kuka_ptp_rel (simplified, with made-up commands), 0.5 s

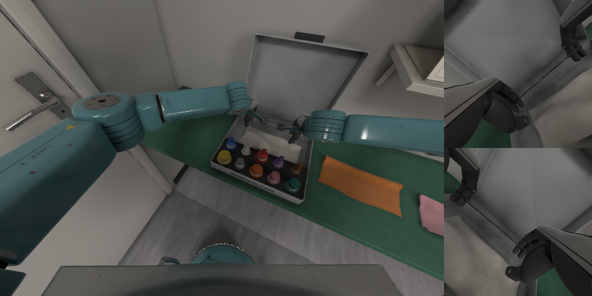R joints 94 56 -102 120 -147 79 -77, 539 -268 63, 12 1 -99, 90 -43 11, 30, tips 15 24 124, 21 69 125, 4 69 125. L joints 91 0 -92 69 45 -55 59, 615 -109 71, 9 -7 -99, -90 41 -11, 20, tips 15 -29 124, 21 -64 125, 4 -64 125. Torso joints 227. Base. Camera 175 0 491, 59 0 -81, 0 -100 0

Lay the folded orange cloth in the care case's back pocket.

R: PTP_REL {A1 6.97, A2 3.80, A3 2.90, A4 3.38, A5 11.73, A6 -1.20, A7 -15.48}
L: PTP_REL {A1 4.13, A2 3.03, A3 2.71, A4 13.89, A5 1.32, A6 -18.29, A7 12.11}
L: GRIP(20.7)
